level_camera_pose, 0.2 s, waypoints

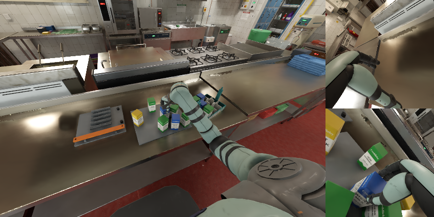R 28 456 455, 1 100 0, -45 0 89, 39, tips 12 18 106, 19 69 107, 2 69 108. L -612 233 89, 0 100 0, 88 0 -47, 81, tips 13 10 103, 18 -89 104, 3 -90 105. Base. Head -22 41. Camera 568, 2 71 71, 100 -3 0
R507614364501600500455500589039t500500500i500500500m500500500 L347558272500600500588500453081t500500500i500500500m500500500 B500500500 E500500

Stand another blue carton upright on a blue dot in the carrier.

R507604364501600500455500589024t500514498i500495500m500494500 E501500
